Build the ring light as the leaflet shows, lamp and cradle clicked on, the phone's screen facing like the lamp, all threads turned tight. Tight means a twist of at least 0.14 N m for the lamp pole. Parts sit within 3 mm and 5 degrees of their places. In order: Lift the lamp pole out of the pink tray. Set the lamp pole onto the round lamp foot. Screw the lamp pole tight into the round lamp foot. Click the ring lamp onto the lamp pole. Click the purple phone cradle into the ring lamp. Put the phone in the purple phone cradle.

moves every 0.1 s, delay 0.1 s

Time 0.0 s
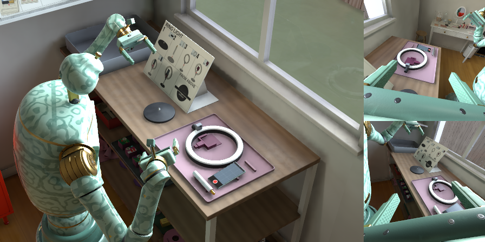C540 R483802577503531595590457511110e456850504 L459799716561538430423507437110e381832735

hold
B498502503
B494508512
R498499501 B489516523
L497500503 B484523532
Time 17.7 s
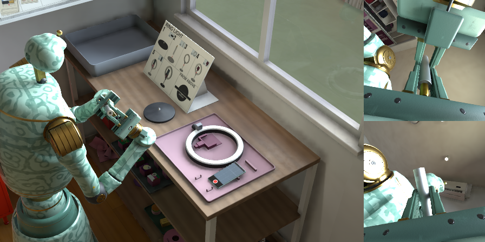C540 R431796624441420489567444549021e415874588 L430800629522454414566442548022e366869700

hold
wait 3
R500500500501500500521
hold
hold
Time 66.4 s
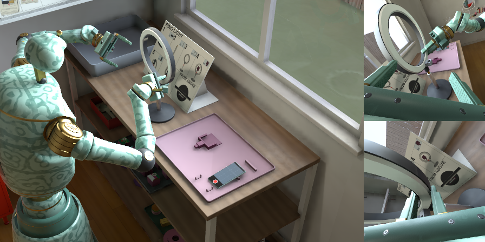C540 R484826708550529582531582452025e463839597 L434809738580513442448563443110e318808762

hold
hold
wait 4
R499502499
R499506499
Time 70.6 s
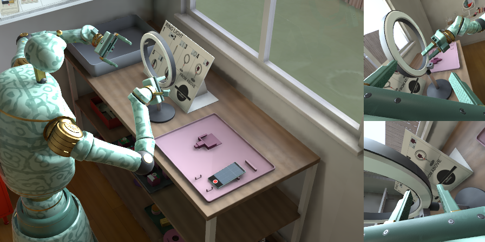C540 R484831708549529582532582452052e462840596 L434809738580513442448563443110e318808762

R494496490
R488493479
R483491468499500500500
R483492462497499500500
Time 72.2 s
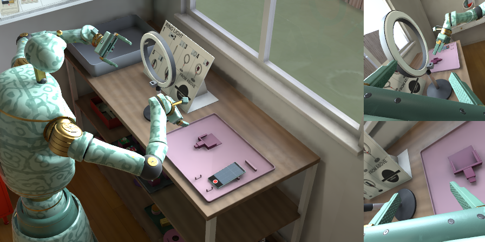C540 R502849674540574555546536419103e471825574 L434809738580513442448563443110e318809762

R530520488484496498500
R531520488484496498500
R531520489484496499500
R531519489484497499500
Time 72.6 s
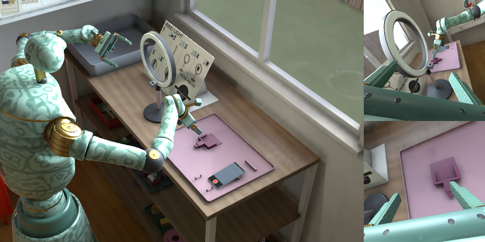C540 R518859668537586535553512416103e473821581 L434809738580513442448563443110e318809762

R525515491487498498500
R518510494491498498500
R509505497
R502501499499500499500
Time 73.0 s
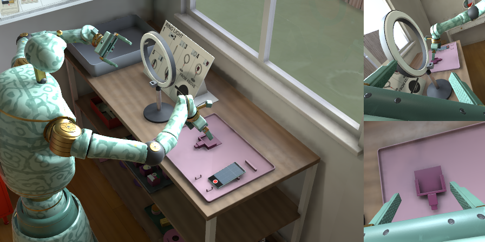C540 R526864665537590524555499417103e473820587 L434809738580513442448563443110e318809762

hold
hold
hold
hold
R503505497500501501500
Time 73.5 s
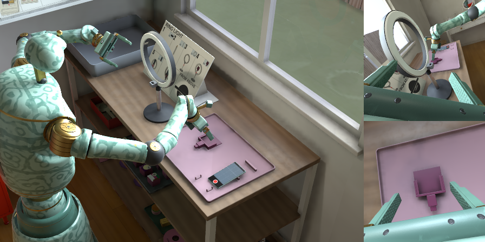C540 R526864665538589524555498417103e473820588 L434809738580513442448563443110e318809762

R505512494499502501500
R506518495
R505520497500501500500
R504520500
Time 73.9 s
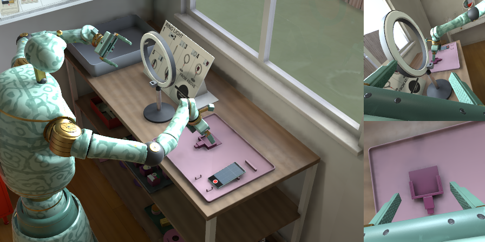C540 R528869663537590522554498416103e472822588 L434809738580513442448563443110e318809762

R503518501
R503515501
R502510501
hold
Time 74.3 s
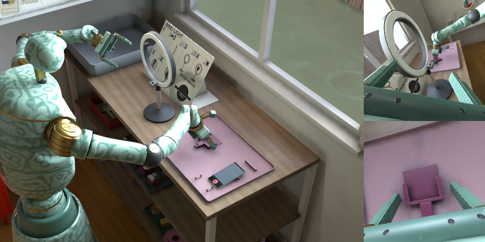C540 R530878664537590522553498415103e471825590 L434809738580513442448563443110e318809762

R500501500
hold
hold
R499499500500500500460
R499499500500500500460
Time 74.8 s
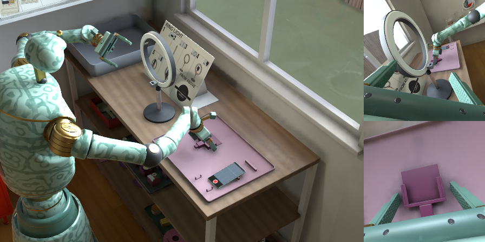C540 R530879664538590522553498415103e471825591 L434809738580513442448563443110e318809762

R500499500500500500460
R500499499500500500490
R500498499500500500490
R499494500500500500490
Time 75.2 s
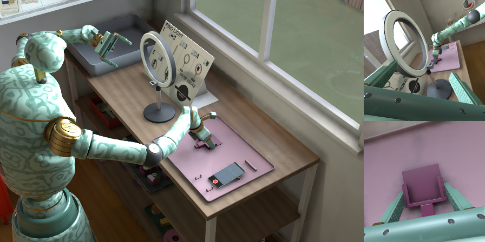C540 R530879664537590522553498415080e471825591 L434809738580513442448563443110e318809762

R499487500
R500481499
R500477499
R500479500
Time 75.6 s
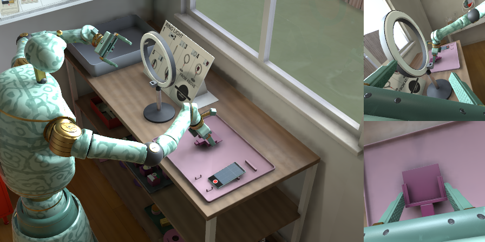C540 R530873664538590522553498415080e472824590 L434809738580513442448563443110e318809762

R499485500
R499492500
hold
hold
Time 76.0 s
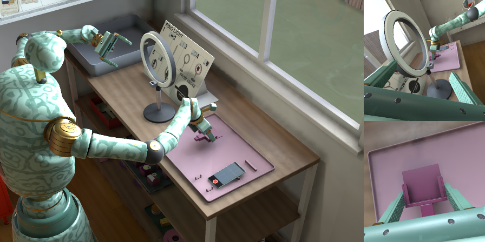C540 R530868664537590522553498415080e473821590 L434809738580513442448563443110e318809762

hold
R490498501502500497500
R478495503505500493500
R468493504508500489500
R460492505509499487500
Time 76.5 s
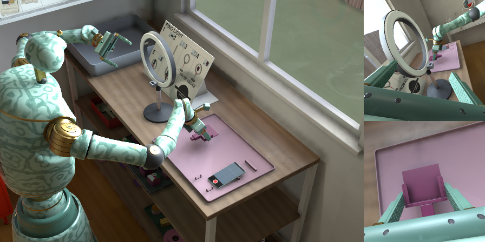C540 R524866665544586526553498415080e472822585 L434809738580513442448563443110e318809762

R457490507510499486500
R459489508510500486500
R462488509510500485500
R463487511510499485500
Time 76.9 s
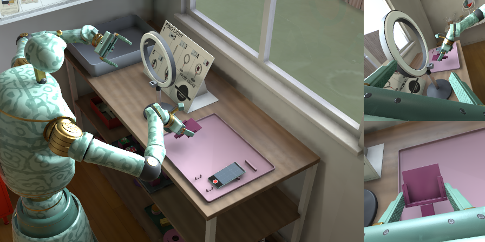C540 R506862668562569538554499416080e470828576 L434809738580513442448563443110e318809762

R464485512510499485500
R465482513510500485500
R467481514510500485500
R469480515510500485500
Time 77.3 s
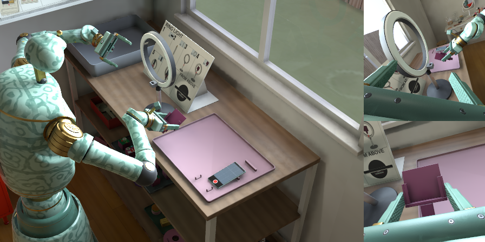C540 R488854675576544549555499416080e465838579 L434809738580513442448563443110e318809762

R471478517510500485500
R473476518510500485500
R475475519509500485500
R476474521509500485500
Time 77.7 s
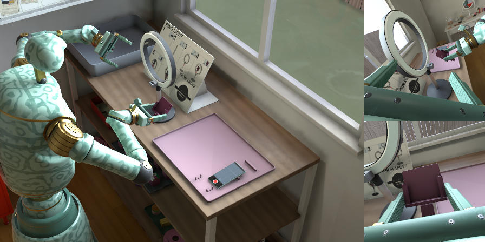C540 R477845682582521553555499416080e462844586 L434809738580513442448563443110e318809762

R478472522510500485500
R479470523510499485500e496496530
R481469525510499485500e498492531
R483467526509499485500e497490532
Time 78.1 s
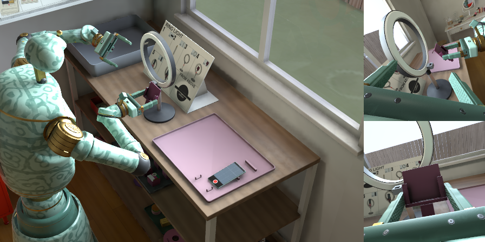C540 R467831694583490555555498416080e458844603 L434809738580513442448563443110e318809762

R485465528509499485500e497487532
R487464529509499485500e496483532
R491467530509499486500e496481531
R497472531508499488500e497480528
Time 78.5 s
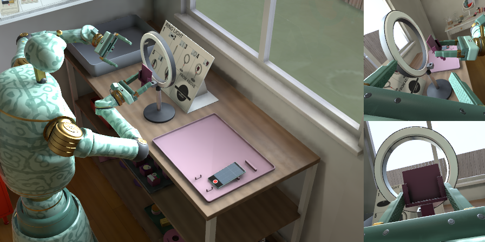C540 R462815707577464552555497416080e456838617 L434809738580513442448564443110e318808762

R508488526505499492500
R517502519
R517507512
R513506507
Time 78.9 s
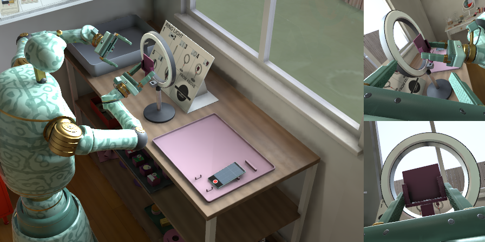C540 R466813716574455550555497417080e455833622 L434809738580513442448563443110e318808762

R507504503
hold
hold
hold
R502501496501500500500
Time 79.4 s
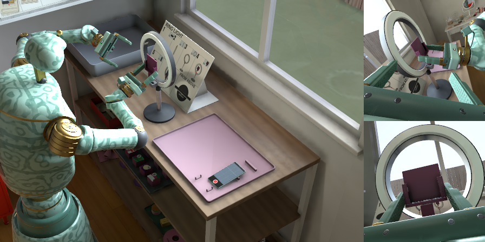C540 R469814717574456551556497417080e455833623 L434809738580513442448563443110e318808762

R504503493502499500500
R503504495
R501504498
R500505499
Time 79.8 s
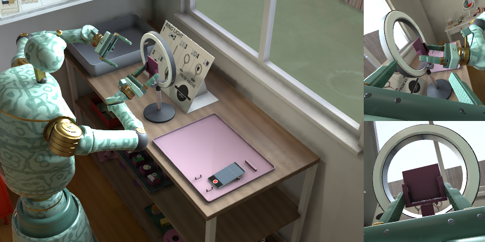C540 R470816715574455551556499417080e456834621 L434809738580513442448563443110e318808762

R500505500
R500504500
hold
hold
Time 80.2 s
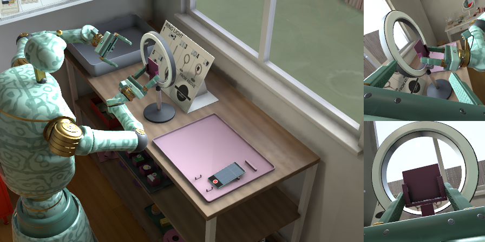C540 R470818715574455551556499417080e456835621 L434809738580513442448563443110e318808762

hold
hold
hold
R500498499
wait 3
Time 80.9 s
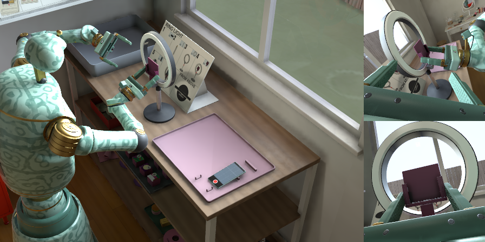C540 R470818715574455551556499417080e456834621 L434809738580513442448563443110e318808762

R499503500
R499508500
R500510499
R500509499
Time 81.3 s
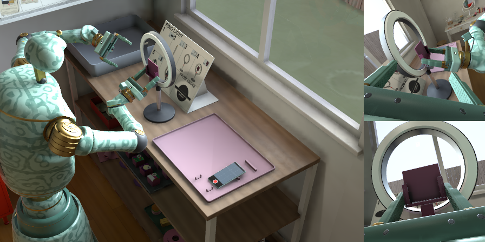C540 R470819715573454550556499417080e455835621 L434809738580513442448564443110e318808762

R501512500
R501514500498500502500
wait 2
R501511500
R501508500
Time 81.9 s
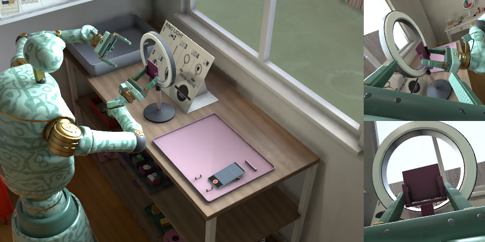C540 R470820715573453550556499417080e455836621 L434809738580513442448564443110e318808762

R501504500
R500500500e502496500
R500497500e502495501
R500495499
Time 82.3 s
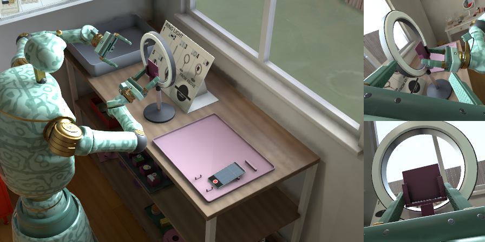C540 R470820715573455551556499417080e455835621 L434809738580513442448563443110e318808762

hold
hold
R499495499
hold
hold
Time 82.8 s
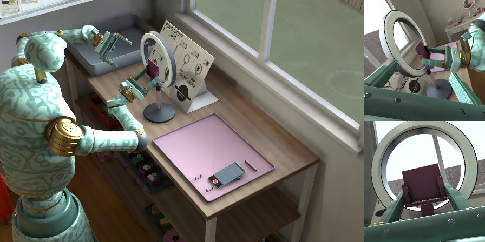C540 R470820715574456551557499418080e456835621 L434809739580513442448563443110e318808762

R499497499
R498498499501501500524
R499499499
R500500499500500500500
hold
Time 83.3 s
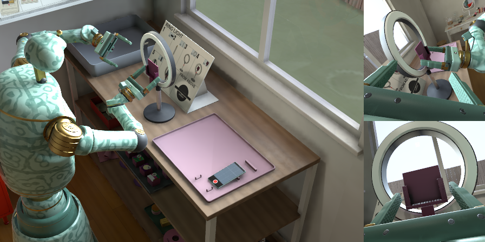C540 R470819715574455550556499417104e455835621 L434809738580513442448564443110e318808762

R500501500
hold
hold
hold
hold
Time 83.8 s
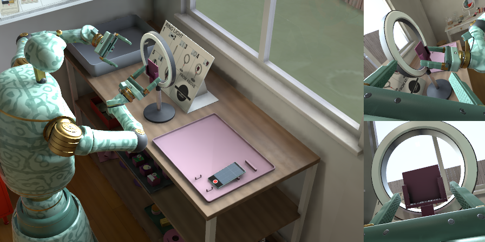C540 R470819715574455551556499417104e455835621 L434809738580513442448563443110e318808762

hold
R491505493
R482511485
R477517477499500501500
R478521470498500503500
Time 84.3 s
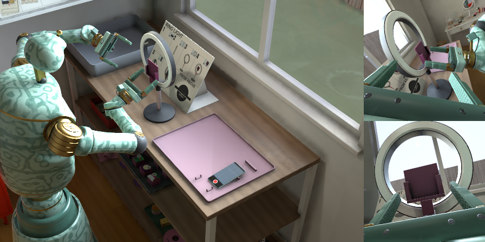C540 R466822712574456551556499417104e454838619 L434809738580513442448563443110e318808762

R498520464496501508500e507514470
R521517462493501511500
R533515464491500512500
R536514465491500513488
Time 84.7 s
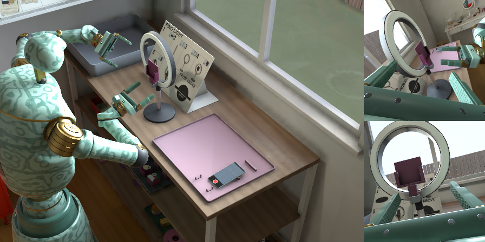C540 R465831698578468553556499417104e457844606 L434809738580513442448563443110e318809762

R536513465491501513500
R535513465491501513500e515483456
R535513465491500513500e514478456
R535514465491500514500e511476456
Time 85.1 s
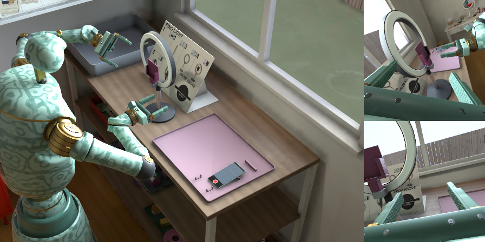C540 R481837682583492556556499417092e465838586 L434809738580513442448563443110e318809762

R535514464491501514500e508474457
R535513465491500513500
R535514465491500513500
R534514464490500513500
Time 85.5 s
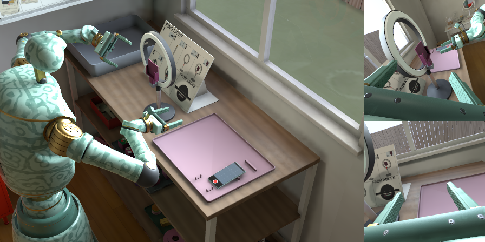C540 R499844664581520555556499417092e469824562 L434809738580513442448563443110e318808762

R534513464490500513500
R534513464491501513500
R534513464491500513500
R534513465490500513500
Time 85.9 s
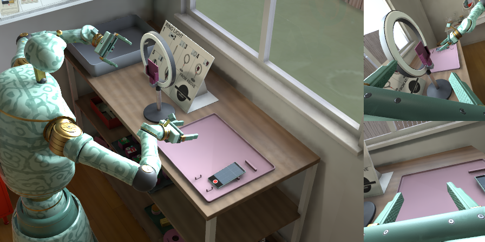C540 R513850649576541550555499417092e467815551 L434809738580513442448563443110e318808762

R534513464490501513500
R534513463491501513500
R535513462491500513500
R534513462490500513500
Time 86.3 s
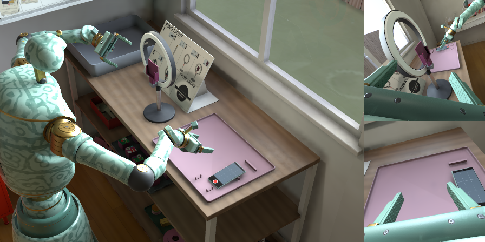C540 R528856633566562542555499416092e466807544 L434809738580513442448563443110e318808762

R534512463490501513500
R533512465491501512500
R526510471493500510500
R517506479495500507500
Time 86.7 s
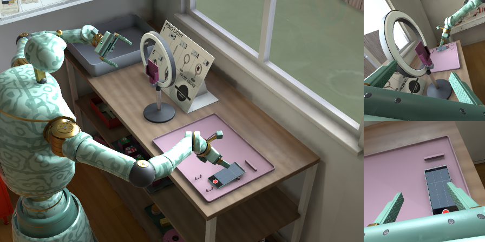C540 R543862617552579533554499416092e467804547 L434809738580513442448563443110e318808762

R508502489497500503500
R502500497
hold
hold
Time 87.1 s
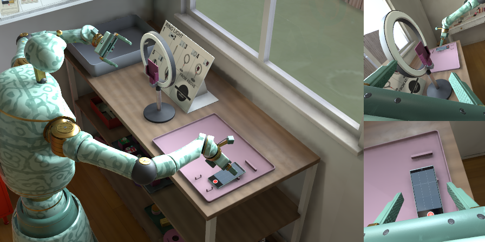C540 R547864611546584529555499416092e468804549 L434809738580513442448563443110e318808762

hold
R501507501500500501500
R503514502
R504518502500501501500
R504520502
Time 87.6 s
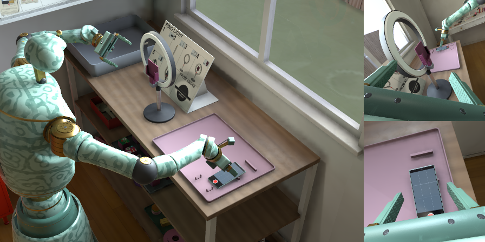C540 R548867612545584529555500416092e469805551 L434809738580513442448563443110e318808762

R504520503e504505511
R503518503
R503513502
R502510501
